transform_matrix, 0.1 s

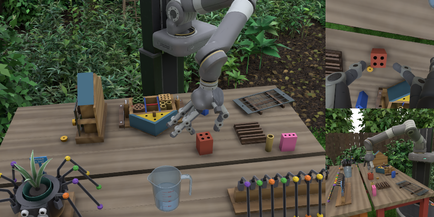R 551 -352 108, -2 -4 -100, -48 -88 4, 70, tips 0 -47 176, 30 124 157, 0 46 178, -30 125 157. Base. Camera 1219 -1091 863, -64 53 -56, 65 76 -4
matrix: 0.877 -0.480 -0.022 0.551 -0.480 -0.876 -0.038 -0.352 -0.001 0.044 -0.999 0.108; gripper: 0.070; thumb: 0.000 -0.047 0.176; index: 0.030 0.124 0.157; middle: 0.000 0.046 0.178; ring: -0.030 0.125 0.157
base: 0.000 0.000 0.000

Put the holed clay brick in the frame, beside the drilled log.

matrix: 0.877 -0.480 -0.021 0.552 -0.480 -0.876 -0.039 -0.352 0.000 0.044 -0.999 0.101; gripper: 0.063; thumb: 0.000 -0.042 0.176; middle: 0.000 0.041 0.178
